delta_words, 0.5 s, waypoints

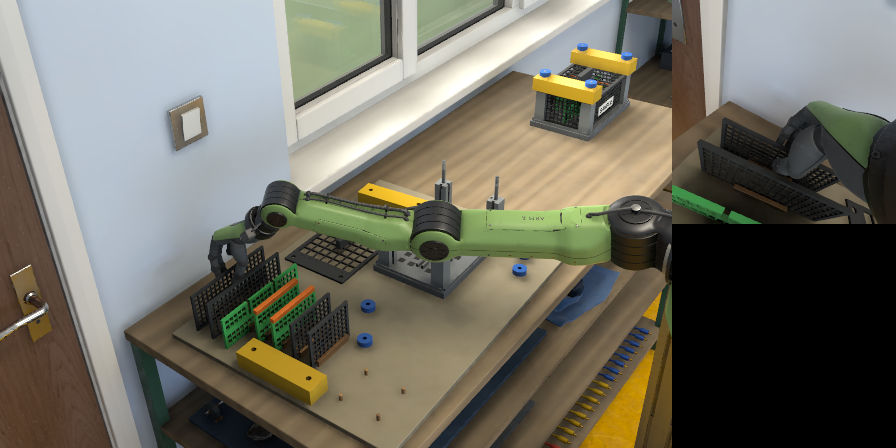R -268 952 1274, -17 98 -9, -78 -7 62, 21, tips 15 29 124, 24 65 125, 6 65 125, -10 40 66. Base. Camera 1037, -3 55 83, 100 6 0

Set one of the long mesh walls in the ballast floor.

R up 1 tipaway 0 close 10t500506500i500495500m500495500r500500500 B500500500
